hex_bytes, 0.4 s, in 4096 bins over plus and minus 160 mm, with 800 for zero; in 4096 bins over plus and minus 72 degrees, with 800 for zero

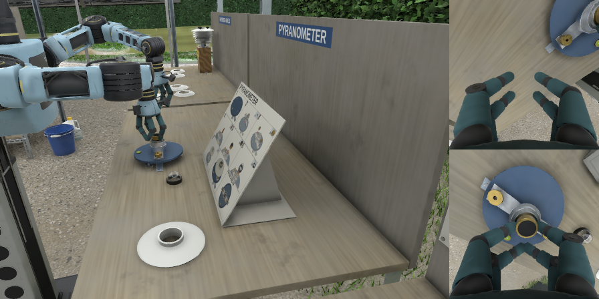R -268 410 1049, 2 100 -7, 75 -6 -66, 24, tips 19 -16 128, 19 24 131, -19 5 125, -19 -4 124. L -269 349 1248, 0 100 0, -55 0 -84, 30, tips 19 24 131, 19 -23 131, -19 -23 131, -19 23 131. Base. Camera 498, -1 41 91, 100 3 0

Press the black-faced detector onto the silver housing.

7FD7F48B3800800800EAF80080080080080080080080080080080D8017FD8097FB800800800B9F800800800800800800800800800800800800800800800
